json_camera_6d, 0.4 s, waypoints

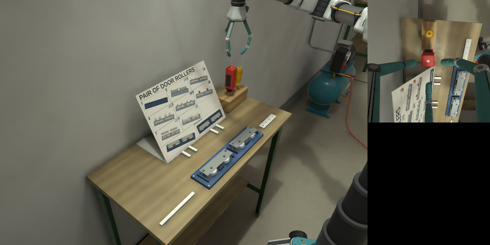R 229 -326 1269, 2 81 59, 39 54 -75, 61, tips 0 -37 199, 32 18 199, -32 19 199. Base. Camera 801, -1 -80 -60
{"arm": {"position": [0.229, -0.326, 1.269], "rotation": [0.921, -0.242, 0.304, 0.388, 0.539, -0.747], "gripper": 0.061, "thumb": [0.000, -0.037, 0.199], "index": [0.032, 0.018, 0.199], "middle": [-0.032, 0.019, 0.199]}, "base": [0.000, 0.000, 0.000]}

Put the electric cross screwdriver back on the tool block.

{"done": true}
